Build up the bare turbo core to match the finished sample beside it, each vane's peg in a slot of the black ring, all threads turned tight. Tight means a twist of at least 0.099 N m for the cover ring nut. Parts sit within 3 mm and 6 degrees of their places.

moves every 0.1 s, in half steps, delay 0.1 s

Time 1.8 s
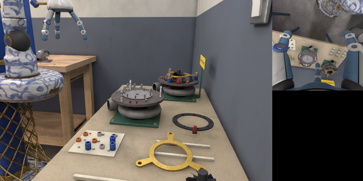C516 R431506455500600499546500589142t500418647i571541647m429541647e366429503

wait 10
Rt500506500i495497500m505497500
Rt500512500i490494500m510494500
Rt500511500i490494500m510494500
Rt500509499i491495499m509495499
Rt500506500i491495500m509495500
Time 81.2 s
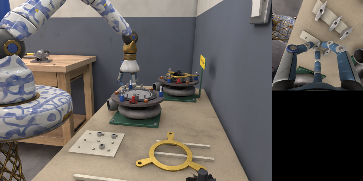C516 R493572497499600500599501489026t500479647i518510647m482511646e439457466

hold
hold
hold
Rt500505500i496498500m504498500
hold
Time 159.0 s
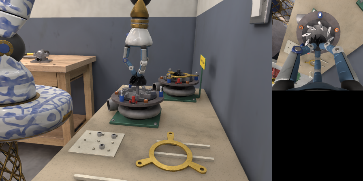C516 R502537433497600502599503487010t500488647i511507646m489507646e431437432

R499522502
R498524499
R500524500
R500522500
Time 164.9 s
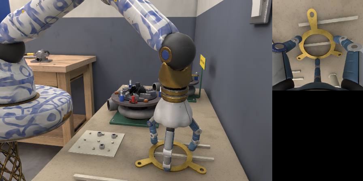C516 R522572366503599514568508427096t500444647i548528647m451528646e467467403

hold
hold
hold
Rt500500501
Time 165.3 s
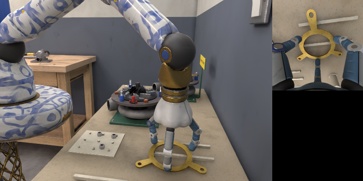C516 R522572367503599514568508427097t500444646i548528647m451529646e467467403

Rm499501501
Ri500499500
hold
hold
Ri500501500
Rm499500500
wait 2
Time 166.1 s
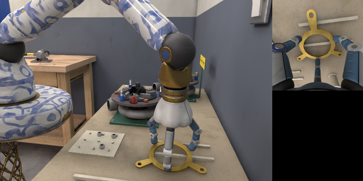C516 R522572366503599514568508427097t500444647i548528647m451528646e467467403

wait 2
Rm501500501
Ri500499500
hold
Rt500503500i497498500m504499501
Rt500504500i496497500m505498500
Rt500504500i496497500
Rt500504500i495498500m504497500
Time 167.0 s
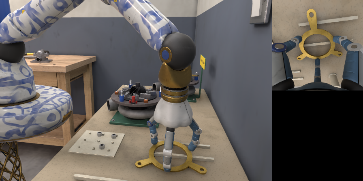C516 R522572366503599514568508427093t500446647i547527646m452528646e467467403

Ri495498500m505497500
Rt500503500i495498500
Rt500499500i495498500m505498500
Rt500505500i493496500m508496500
Rt500514498i481490497m519490498
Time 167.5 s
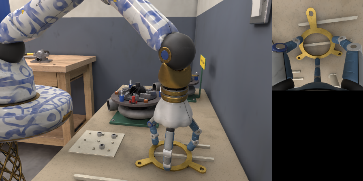C516 R522572366504599514568508427089t500448647i545526646m454526646e467467403

Rt500524496i471484493m530484494
R499504502t500525495i469483492m532483492
R499496502
R499486504
R497462509m532482493
R492440523500496500500
R485424548496488499500
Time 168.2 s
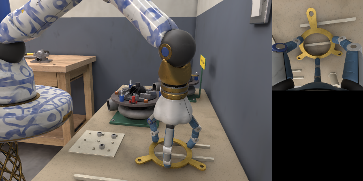C516 R521568368503599514568508427089t500449646i545526646m454526646e464463405

R480422572494482500500
R474424590494478500500e446436566
R470428600494476500500
R468434607494474500500
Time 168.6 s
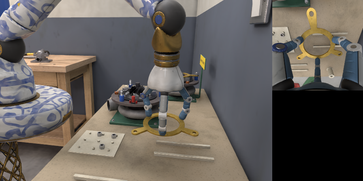C516 R517552383503599511577505436089t500449646i545526646m454526647e453449417

R466442611493474502500
R465448615493474502500
R466454617493474502500
R466462617493474502500
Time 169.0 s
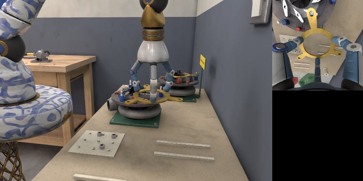C516 R510541406502600505587501451089t500449646i545526646m454526647e439440427

R466474613493476502500
R470492600495480502500
R476508583495486502500
R485522554497492501500
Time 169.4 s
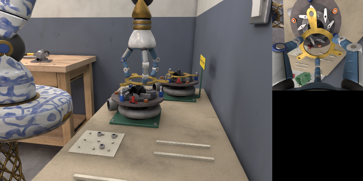C516 R503538430500600500594500467089t500449646i545526646m454526647e431437432

R490528528
R497518509
R499506502
hold
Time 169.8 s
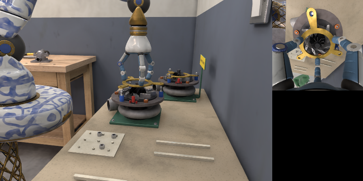C516 R502542434500600500595500468089t500449646i545526646m454526647e432438434

hold
hold
R500502500
R501504503499498497500
R502506501
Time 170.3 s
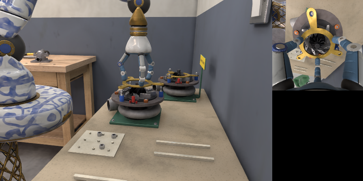C516 R502542434501600500595499468089t500449646i545526646m454526647e432438434

R500504500498500499500
R498504499
R500502500
R500502500
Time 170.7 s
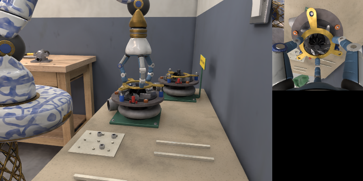C516 R502544434501600499595499468089t500449646i545526646m454526647e432438434

R500504500
R500506500
R500508500
R500510500
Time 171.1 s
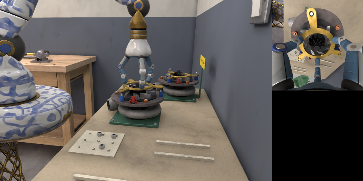C516 R502545434501600499595499468089t500449646i545526646m454526647e433438435

R498510499
R498510499
R498508499
R500504500
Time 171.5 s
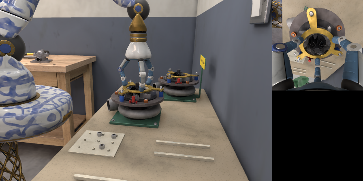C516 R502547434501600499595499468089t500449646i545526646m454526647e434439435

hold
hold
R500502500t500524496m531482492e499502508
Rt500516498i478487496m523487496
